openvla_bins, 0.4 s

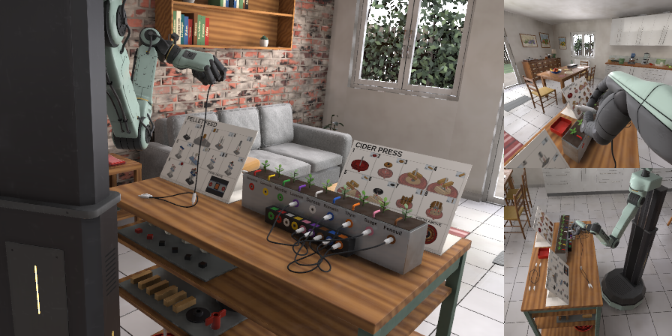R -118 -291 1586, 49 64 59, 81 -7 -59, 0, tips 21 42 128, 25 68 130, 8 54 75, -14 52 67. Base. Camera 1468, 5 -96 -28

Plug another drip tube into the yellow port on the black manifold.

139 98 120 113 129 121 0 127 119 133 126 136 134 128 129 127 128 128 127 128 128 128
